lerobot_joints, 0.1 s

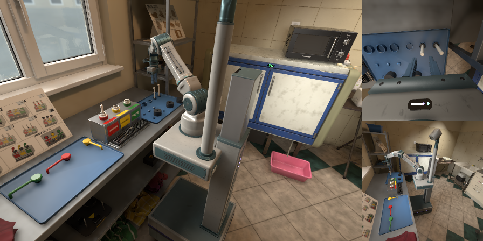R joints 21 51 -24 67 21 66 -49, 596 -352 955, 0 0 -100, 6 -100 0, 31. Torso joints 526. Base. Camera -289 776 1483, 41 -74 -52, -86 -51 5
{"j1.pos": 20.6, "j2.pos": 51.0, "j3.pos": -24.4, "j4.pos": 67.3, "j5.pos": 20.8, "j6.pos": 66.0, "j7.pos": -48.7, "grip.pos": 28, "t1.pos": 526.3, "forward.pos": 0.0, "left.pos": 0.0, "turn_left.pos": 0.0}

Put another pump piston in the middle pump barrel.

{"j1.pos": 20.6, "j2.pos": 51.9, "j3.pos": -24.1, "j4.pos": 67.5, "j5.pos": 21.0, "j6.pos": 64.8, "j7.pos": -48.6, "grip.pos": 28, "t1.pos": 526.2, "forward.pos": 0.1, "left.pos": 0.1, "turn_left.pos": 0.0}
